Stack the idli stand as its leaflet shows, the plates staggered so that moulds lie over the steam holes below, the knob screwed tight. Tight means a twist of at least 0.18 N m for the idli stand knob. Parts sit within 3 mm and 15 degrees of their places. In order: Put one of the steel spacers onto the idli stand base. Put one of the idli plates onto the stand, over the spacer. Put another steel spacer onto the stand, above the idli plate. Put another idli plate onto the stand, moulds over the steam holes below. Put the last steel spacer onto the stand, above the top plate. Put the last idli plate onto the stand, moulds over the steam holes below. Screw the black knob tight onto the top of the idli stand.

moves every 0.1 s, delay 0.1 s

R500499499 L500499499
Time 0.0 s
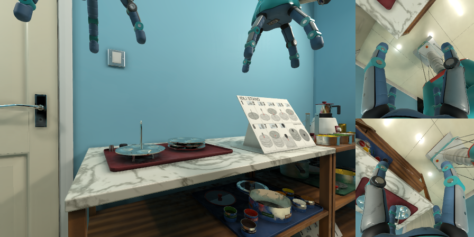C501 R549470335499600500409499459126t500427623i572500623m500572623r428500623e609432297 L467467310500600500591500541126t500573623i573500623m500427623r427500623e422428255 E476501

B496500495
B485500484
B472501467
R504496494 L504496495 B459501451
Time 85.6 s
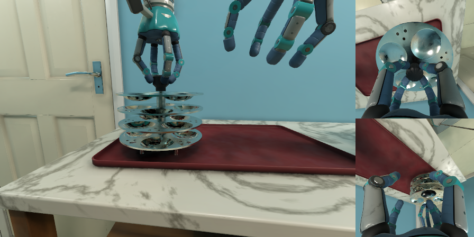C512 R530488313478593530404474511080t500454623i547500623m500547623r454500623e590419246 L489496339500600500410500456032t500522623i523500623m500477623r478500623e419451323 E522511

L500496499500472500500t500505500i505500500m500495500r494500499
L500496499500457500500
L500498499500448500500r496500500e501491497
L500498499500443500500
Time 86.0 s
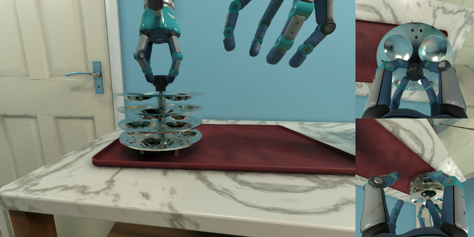C512 R530488313478593530404474511080t500454623i547500623m500547623r454500623e590419246 L489496339500600500441500419041t500527623i527500623m500473623r473500623e419450323 E522511

L500498499500443500500i501500500
L499499499500443500500
L499499500500442500500e500491496
L499498500500442500500
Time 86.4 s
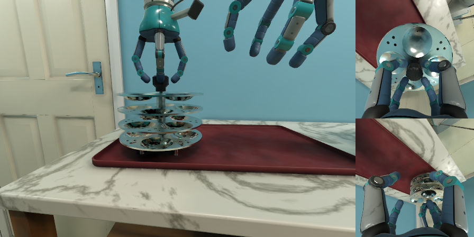C512 R530488313478593530404474511080t500454623i547500623m500547623r454500623e590419246 L489496339500600500520500402042t500527622i528500623m500472623r472500623e419447322 E522511

L500498499501441500500
L500499499500442501500
L500499499500443500500e502489495
L500498499501443500500
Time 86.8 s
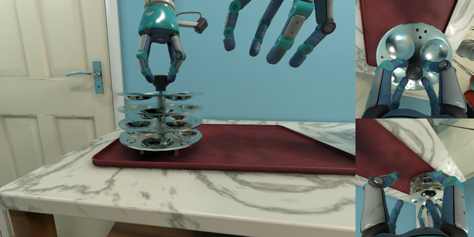C512 R530488313478593530404474511080t500454623i547500623m500547623r454500623e590419246 L489495339500600500587500451042t500527622i528500623m500472623r472500623e420443320 E522511

L499498499501442500500
L499499499500442500500
L499499499500442500500
L500498500500442500500e502489494
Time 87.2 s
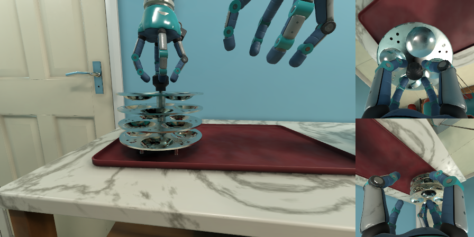C512 R530487313478593530404474511080t500454623i547500623m500547623r454500623e590419246 L489495339500600500594500533042t500527622i528500623m500472623r472500623e420439318 E522511

L500498499500442500500
L500498499501442500500
L500499499501442500500
L500499499500443500500e504489494
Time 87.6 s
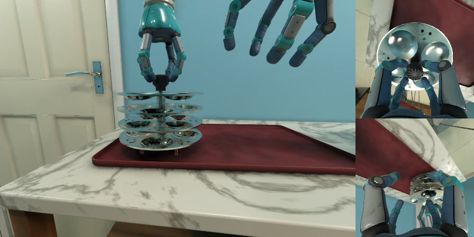C512 R530487313478593530404474511080t500454623i547500623m500547623r454500623e590419246 L489495339500600500537500593042t500527622i528500623m500472623r472500623e421435316 E522511

L499499499500443500500
L499498499500442500500
L499499499500442500500
L500499500500442500500e506488492
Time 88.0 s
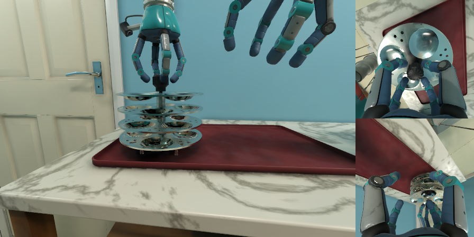C512 R530488313478593530404474511080t500454623i547500623m500547623r454500623e590419246 L489495339500600500455500590042t500527622i528500623m500472623r472500623e423431313 E522511

L500498499500443500500
L500498499501443500500
L499499499501447500500
L499499500500466500500
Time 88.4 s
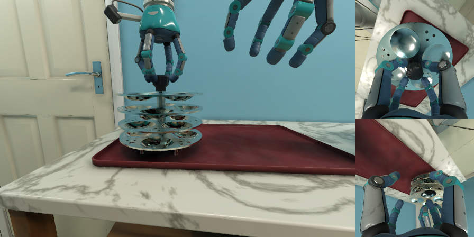C512 R530488313478593530404474511080t500454623i547500623m500547623r454500623e590419246 L489495339500600500404500526042t500527622i528500623m500472623r472500623e425426310 E522511

L500498500500487500500
hold
hold
L500498499t500497500i496500500m500503500r504500500
L501497499i495500500m500504500r505500500
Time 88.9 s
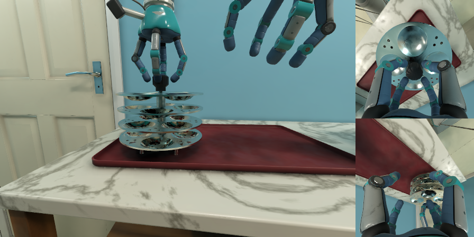C512 R530488313478593530404474511080t500454623i547500623m500547623r454500623e590419246 L489495339500600500400500506042t500527622i528500623m500472623r472500623e426424309 E522511

Lt500497500
L500499499500501500500t500497500i495500500m500504500r505500500
Lt500497500i495500500m500504500r505500500
Lt500497500i495500500m500504500r505500500
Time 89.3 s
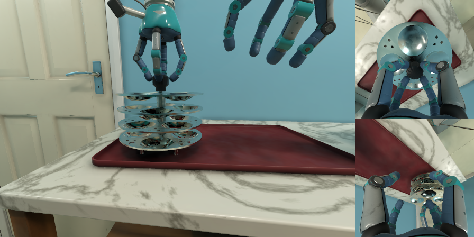C512 R530488313478593530404474511080t500454623i547500623m500547623r454500623e590419246 L489495339500600500400500507035t500524623i523500623m500476623r476500623e426424309 E522511

Lt500502501i501500500m500504501r501500500
Lt500501500i498500499m500500501r502500499
Lt500487494i480500490m500518491r520500490
Lt500475486i465500477m500533477r535500477
Li465500477r534500477
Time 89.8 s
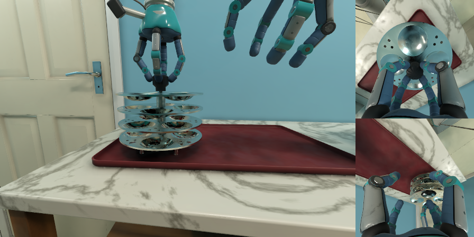C512 R530488313478593530404474511080t500454623i547500623m500547623r454500623e590419246 L489495339500600500400500507029t500522622i521500623m500480623r479500623e426424309 E522511

hold
L500499499500508500500
L500500499500521500500
L500501499500535500500
